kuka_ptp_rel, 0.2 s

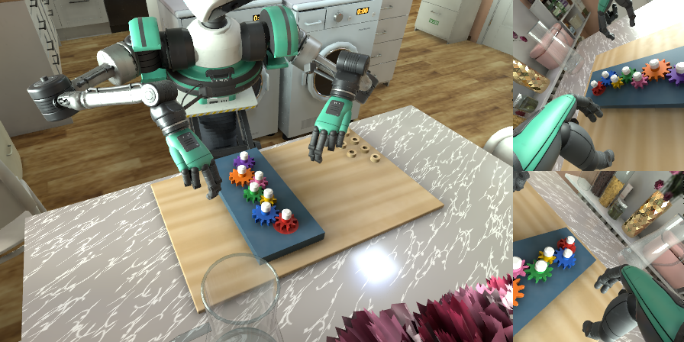R joints 99 54 -71 112 71 -72 34, 567 -127 904, 0 0 -100, 91 42 0, 56, tips 15 11 124, 23 82 125, 6 82 126, -10 40 66, -21 39 60. L joints 59 50 -22 117 74 -89 0, 520 187 905, 0 0 -100, -71 70 1, 56, tips 15 -11 124, 24 -82 125, 6 -82 125, -10 -40 66, -22 -39 60. Torso joints 135. Base. Camera 1172 -166 1447, -74 20 -65, 27 96 0

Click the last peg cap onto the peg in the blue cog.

END
